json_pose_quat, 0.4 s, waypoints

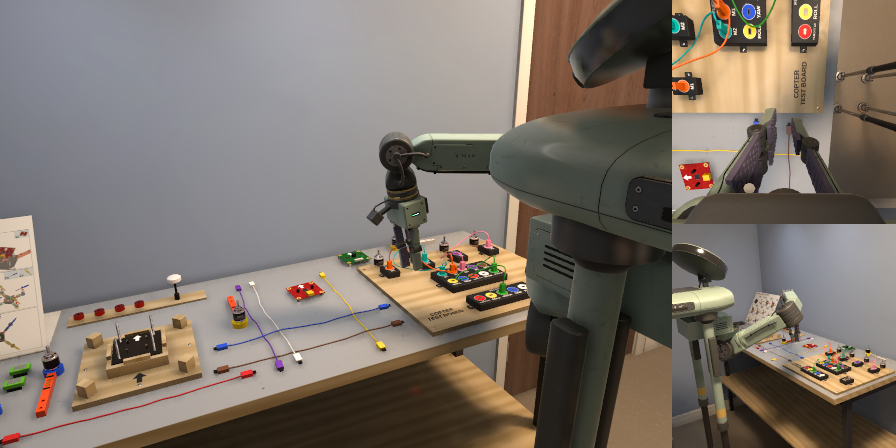R 625 14 143, 0 -17 -99, -100 1 0, 19. Base. Camera -175 512 539, 88 -35 -31, -39 -92 -5
{"arm": {"position": [0.625, 0.014, 0.143], "rotation": [0.060, 0.701, -0.708, 0.061], "gripper": 0.019}, "base": [0.000, 0.000, 0.000]}

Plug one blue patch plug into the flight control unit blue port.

{"arm": {"position": [0.654, 0.174, 0.135], "rotation": [0.037, 0.703, -0.710, 0.034]}}
